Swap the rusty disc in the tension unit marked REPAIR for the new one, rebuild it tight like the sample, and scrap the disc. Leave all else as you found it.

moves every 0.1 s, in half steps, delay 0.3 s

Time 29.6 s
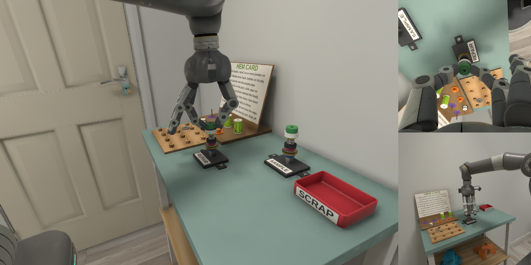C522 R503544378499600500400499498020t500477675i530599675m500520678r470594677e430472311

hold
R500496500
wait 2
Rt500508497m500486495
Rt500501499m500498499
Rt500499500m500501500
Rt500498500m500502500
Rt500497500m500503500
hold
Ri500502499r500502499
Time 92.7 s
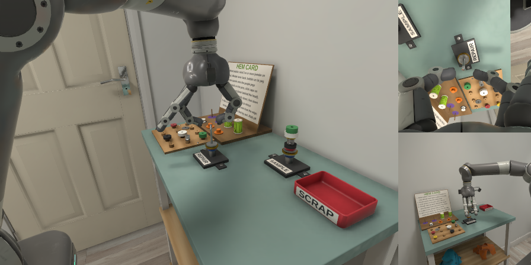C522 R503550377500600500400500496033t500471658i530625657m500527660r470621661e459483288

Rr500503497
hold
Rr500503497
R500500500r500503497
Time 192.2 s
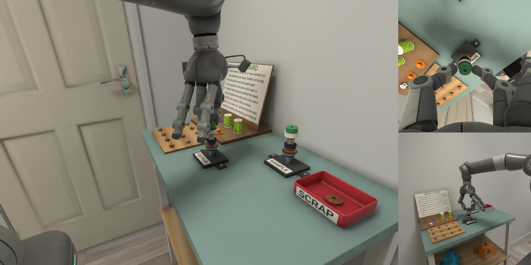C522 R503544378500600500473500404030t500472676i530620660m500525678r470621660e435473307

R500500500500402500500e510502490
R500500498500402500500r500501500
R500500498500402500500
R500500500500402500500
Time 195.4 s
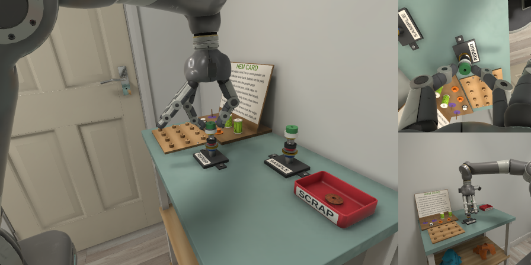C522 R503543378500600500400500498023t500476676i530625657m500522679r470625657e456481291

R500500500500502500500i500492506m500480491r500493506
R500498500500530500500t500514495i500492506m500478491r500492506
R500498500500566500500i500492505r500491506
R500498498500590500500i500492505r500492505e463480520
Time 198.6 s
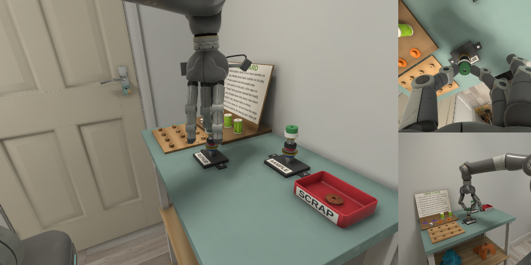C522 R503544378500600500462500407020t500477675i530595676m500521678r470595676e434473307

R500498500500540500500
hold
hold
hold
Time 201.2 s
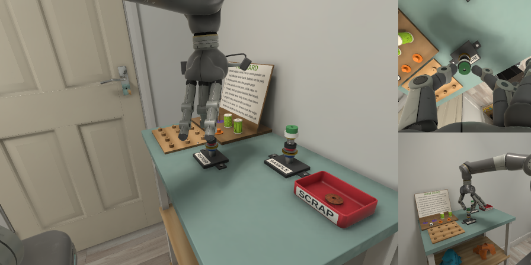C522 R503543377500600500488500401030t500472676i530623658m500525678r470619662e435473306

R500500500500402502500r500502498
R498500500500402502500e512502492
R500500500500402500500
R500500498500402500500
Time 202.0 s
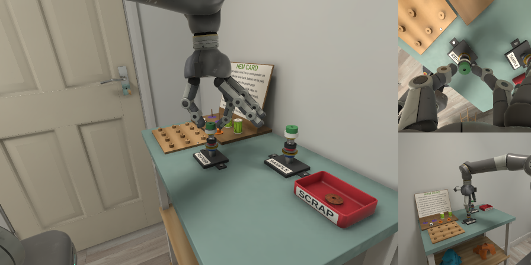C522 R503543378500600500599500483030t500472676i530625657m500525678r470625657e438474303

R500500498500402500500
R500500500500402500500
R500500500500402500500
R500500500498402500500e517504487
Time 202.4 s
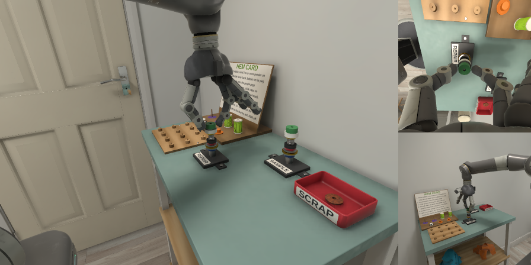C522 R503543378500600500583500556030t500472676i530625657m500525678r470625657e440474301

R498500500498402500500
R500500500500402500500
R500500500500402500500
R500498498500400500500e521510487
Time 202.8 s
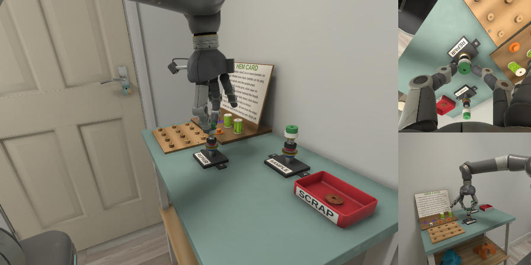C522 R503543378500600500531500595030t500472676i530625657m500525678r470625657e442475300

R500500500498398500500
R502500500498398500500
R500500500500398502500
R500500500500398502500e533514481
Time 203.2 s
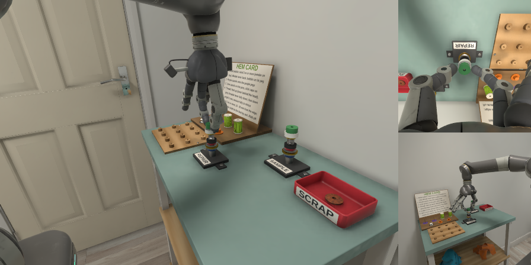C522 R503543377500600500448500586030t500472676i530625657m500525678r470625657e447477296

R500502500500398500500e561530468
R500500500500424500500e559534470
R502500498500468500500
hold
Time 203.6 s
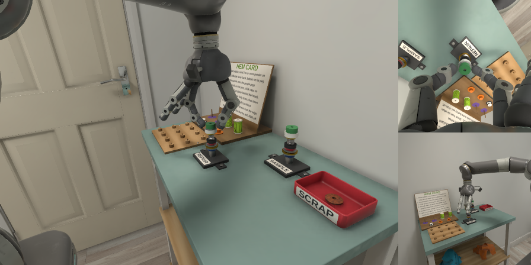C522 R503543378500600500403500523030t500472676i530625657m500525678r470625657e455481291

hold
R500500500
R500500500500500500500
Rt500505500m500494500
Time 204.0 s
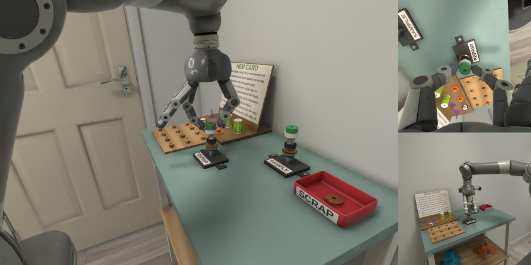C522 R503543378500600500400500499030t500472676i530625657m500525678r470625657e459483290

R500500500t500512500m500488500
Rt500503500m500498499
Rt500503498i500498502m500493496r500498502
Rt500508496i500494505m500484493r500493506
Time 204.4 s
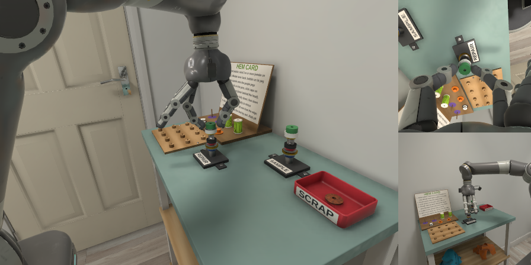C522 R503543378500600500400500499023t500475676i530625657m500522679r470625657e459483290

Rt500512495i500493506m500478491
R500500500500508500500i500492506r500492506
R500500500500540500500t500513495i500492506m500478492r500492506
R500500500500574500500i500492506r500492506
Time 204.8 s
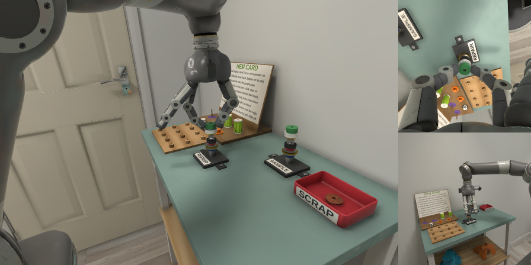C522 R503543378500600500400500499022t500476675i530620661m500521678r470619662e459483290

R500500500500592500500i500492505m500479492r500492505e451472528
R500498500500600500500i500492505r500492505e441468534
R500498500500604500500i500492505r500492505
R500498500500604500500i500492505r500492505
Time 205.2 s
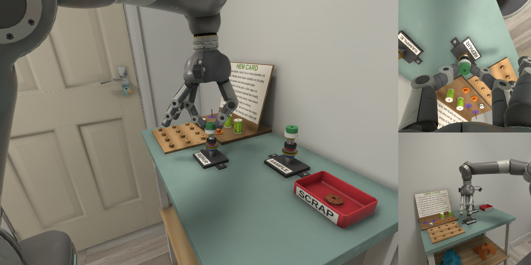C522 R503543378500600500407500537021t500477675i530612667m500521678r470611668e456481291

R500498500500602498500i500492504
R500498500500602498500i500493503
R500498500500602500500
R500498500500600500500i500497502
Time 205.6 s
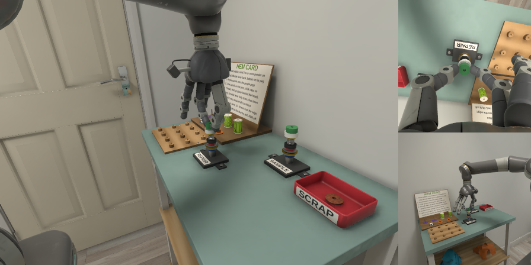C522 R503543378500600500470500596021t500476675i530600674m500520678r470601674e445476298

R500498500500598500500e488496506
R498498500502598500500
R498498500500598500500
R498498500500598500500
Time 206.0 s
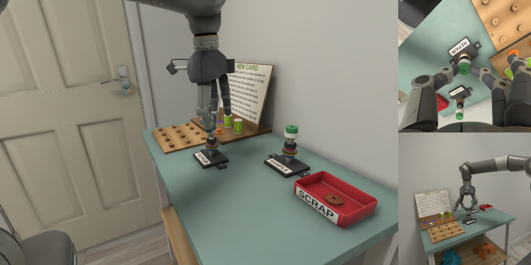C522 R503543378500600500546500589021t500476675i530596676m500520678r470599675e442475301

R498498500500598500500
R498498500500598500500
R498498500500598500500e496500504
R498498500500598500500
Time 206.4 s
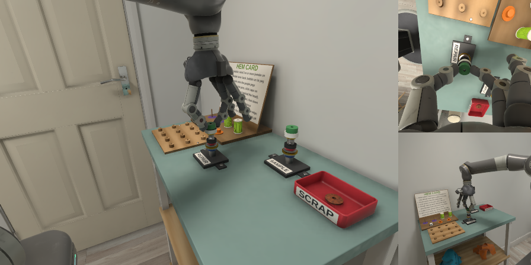C522 R503543378500600500591500542021t500477675i530595677m500521678r470599675e439474302

R498498500500598500500
R498498502500598500500
R498498500500598500500
R498498500500600500500
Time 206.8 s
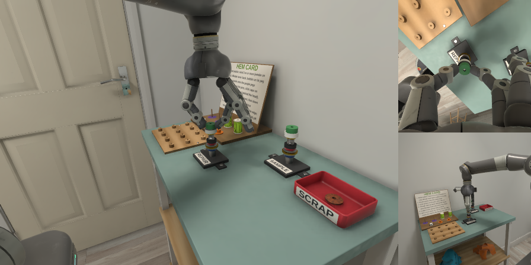C522 R503543378500600500592500460021t500477675i530595677m500521678r470599675e437473304

R498498502500600500500
R500498502500598500500
R500498500500598500500
R500498500500598500500
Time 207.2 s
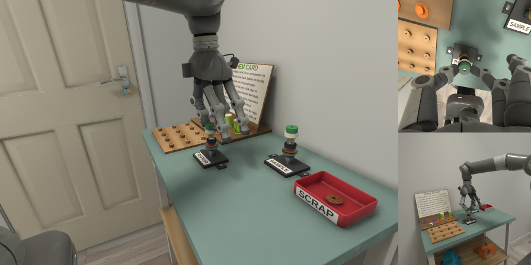C522 R503543378500600500538500408021t500477675i530595677m500521678r470599675e435473306

R500498500500598500500e498498498
R500498500500598500500
R500498500500598500500
R500498500500596498500
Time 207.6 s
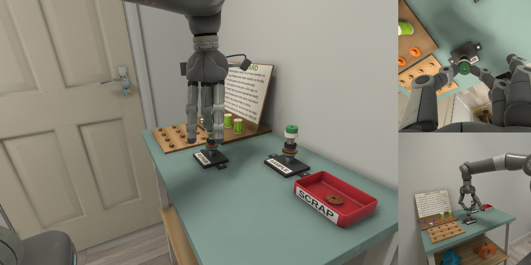C522 R503543378500600500464500407021t500477675i530595677m500521678r470599675e435473306

R500498500500564498500
R500498500500524500500
hold
hold
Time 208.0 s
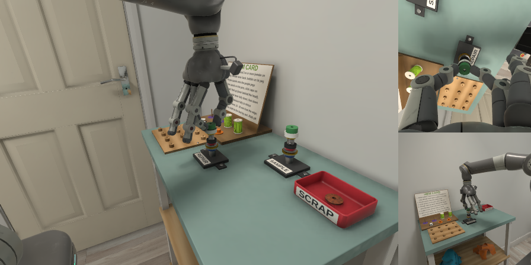C522 R503543378500600500417500444021t500477675i530595677m500521678r470599675e434473307

Rt500508498m500487496
Rt500501500m500498500
Rt500499500m500501500
Rt500498500m500502500
Rt500498499m500502499
hold
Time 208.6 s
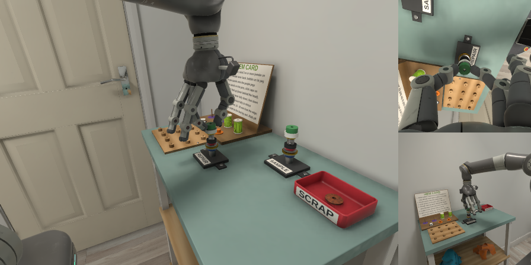C522 R503543378500600500414500448025t500475676i530595677m500523678r470599675e434473307

hold
Rt500499500i500511494m500502500r500509494
R500500500500488500500t500499501i500517491r500514491
R500500500500454500500t500499501i500522486r500516490
R500500500500422500500i500517487r500515489
R500500500500408500500t500499500i500510492r500511491
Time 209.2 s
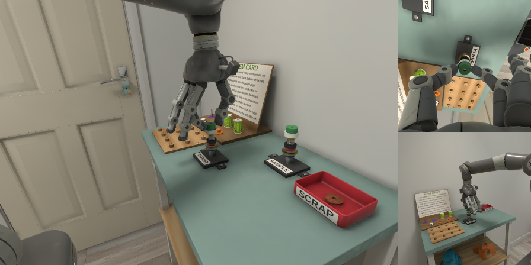C522 R503543378500600500416500445029t500473675i530605672m500525678r470607670e434473307

R500500500500402500500i500509492r500505496
R500500500500400500500i500509492r500505496e508502490
R500500500500402500500i500505496r500505496
R500500498500402500500i500505496r500503497
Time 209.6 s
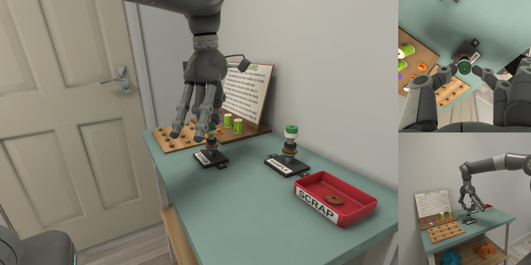C522 R503543378500600500468500405030t500472676i530620661m500526678r470619662e434473307

R498498500500402500500i500502498
R500498500500402500500
R500500500500402502500i500501499
R500500500500402502500i500503497
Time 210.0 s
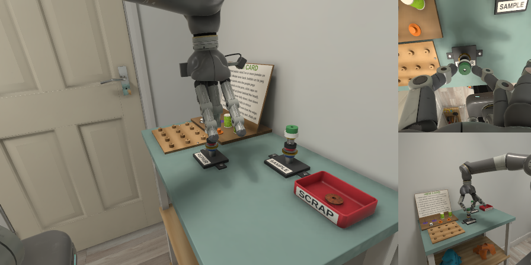C522 R503543378500600500542500409031t500472676i530624658m500526678r470624658e436473305

R500500500500402500500i500503497e510502490
R500500500500402500500
R500500498500402500500i500503497
R500500500500402500500
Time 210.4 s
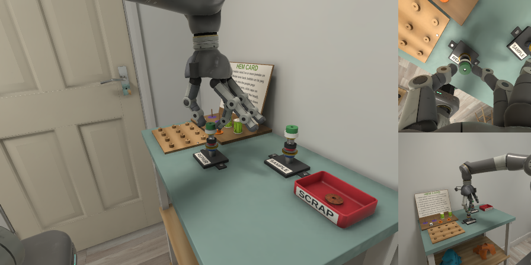C522 R503543378500600500593500463031t500472676i530623659m500526678r470624657e437473304

R500500500500402500500
R502500500500402500500e514504489
R500500500500402500500
R500500498500402500500
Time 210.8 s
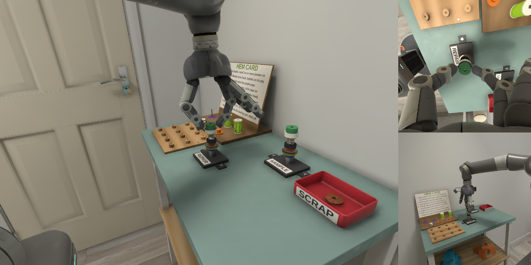C522 R503543378500600500593500537031t500472676i530622659m500526678r470624657e439474303

R500500500500402500500
R500500500500402500500e515506487
R500500500500400500500
R500500498500402500500
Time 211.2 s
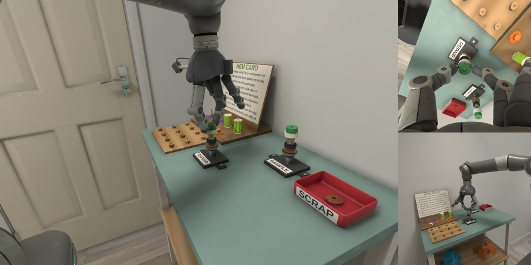C522 R503543378500600500542500591031t500472676i530622659m500526678r470624657e441474300

R500498500498402500500
R498500500498400500500e523510487
R500502500500398500500
R500500498500398500500
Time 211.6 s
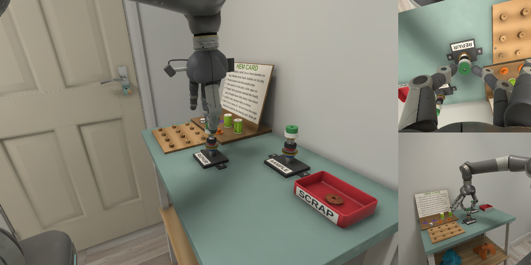C522 R503543378500600500467500595031t500472676i530622659m500526678r470624657e445476298

R500500500500396500500
R500500502500398500500e543520478
R500500500500404500500e569536467
R502500498500442500500e551530476
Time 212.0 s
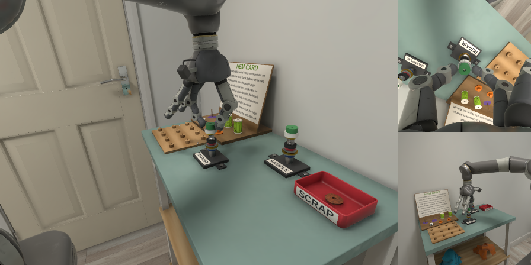C522 R503543378500600500410500543031t500472676i530622659m500526678r470624657e449478294

R500500500500482500500
hold
hold
hold
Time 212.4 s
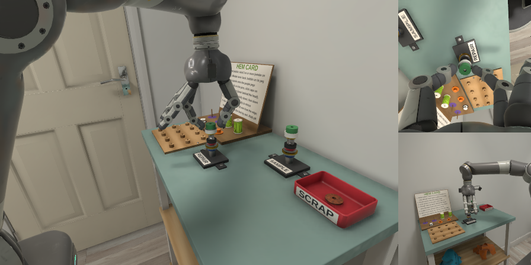C522 R503543378500600501400500498031t500472676i530622659m500526678r470624657e459483289

hold
hold
R500502500
hold
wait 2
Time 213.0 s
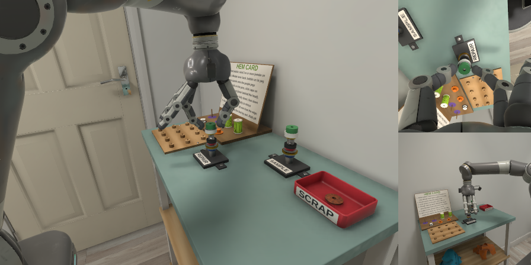C522 R503543378500600500400500499031t500472676i530622659m500526678r470624657e459483290

Rt500508500i500503498m500492500
Rt500511500m500489500
Rt500511500m500489500
R500500498t500502499i500499500m500496498r500499501
Rt500506496i500494505m500487494r500493506
Rt500512494i500492506m500479490
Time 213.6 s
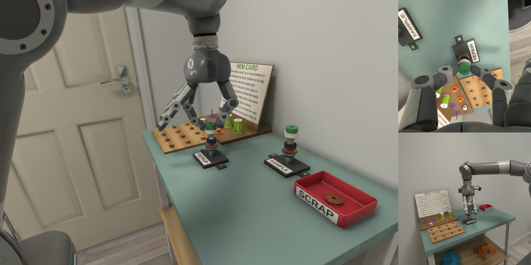C522 R503543378500600500400500499023t500475676i530623658m500522678r470624657e459483290

R500500500500518500500i500492506m500480491r500492506
R500498500500554500500t500515495i500492506m500479492r500492506
R500498498500584500500i500492505r500492506e467478519
R500498498500598500500i500492505m500479492r500492505e441468532
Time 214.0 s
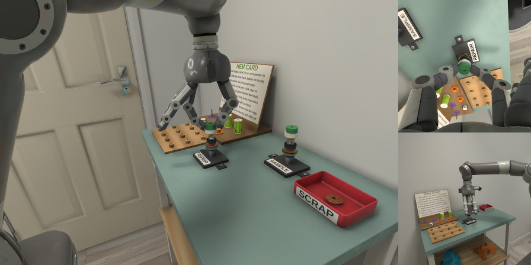C522 R503544378500600500400500499021t500476676i530619661m500521678r470620661e459483289

R500498498500602500500i500492505r500492505
R500498498500604500500i500493504r500492505
R500498498500604500500i500493504r500492505
R498498500500602500500i500493504m500478491r500492504
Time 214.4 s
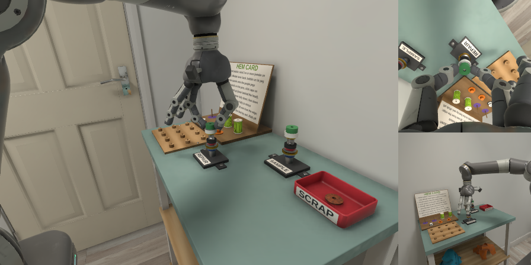C522 R503544378500600500420500560021t500477676i530608669m500521678r470608669e449478295

R498498498500602500500
R498498498500602500500i500494503
R498498500500600500500r500497501
R498498500502598500500
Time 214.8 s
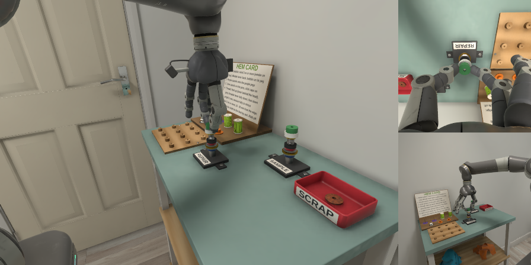C522 R503544378499600500487500599021t500477676i530600674m500521678r470599675e444476299

R498498500502598500500e488494506
R498498500500600500500
R498498500500598500500
R498498502500598500500
